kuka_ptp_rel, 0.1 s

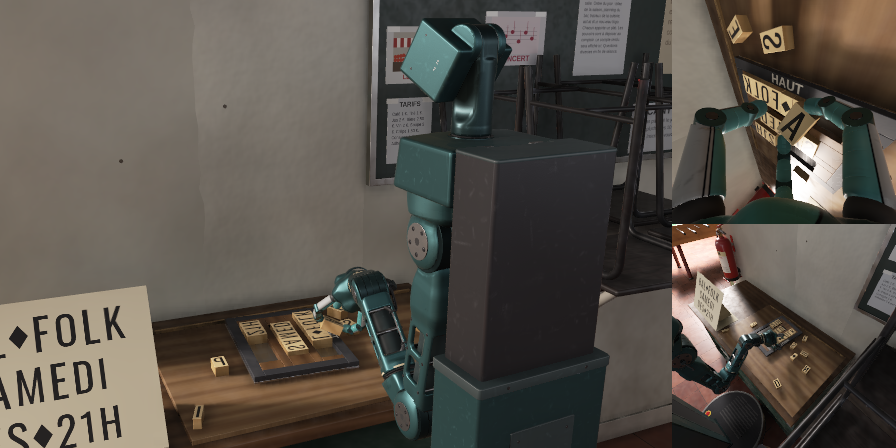R joints 1 1 134 -18 -61 -142, 530 -27 98, 66 7 -75, -66 54 -52, 51, tips 0 -31 152, 31 18 152, -30 18 152. Torso joints 541. Base. Camera -847 669 765, 86 -43 -28, -45 -89 1

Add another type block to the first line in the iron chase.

PTP_REL {A1 -0.82, A2 -0.25, A3 0.04, A4 2.22, A5 0.54, A6 -5.70}
GRIP(36.8)
